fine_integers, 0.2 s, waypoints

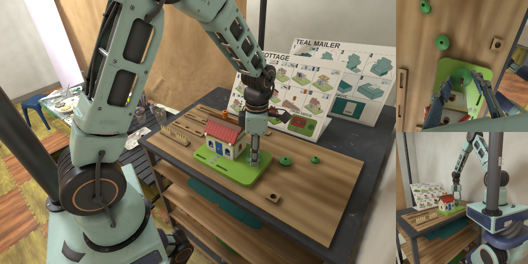R 473 67 70, 1 0 -100, -62 -78 0, 55. Base. Camera 113 -353 598, 30 74 -61, 89 -45 -11
47335,6721,7030,29629,-10389,118,5525,0,0,0

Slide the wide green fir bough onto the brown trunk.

47347,6730,7028,29613,-10381,115,6688,0,-4,0
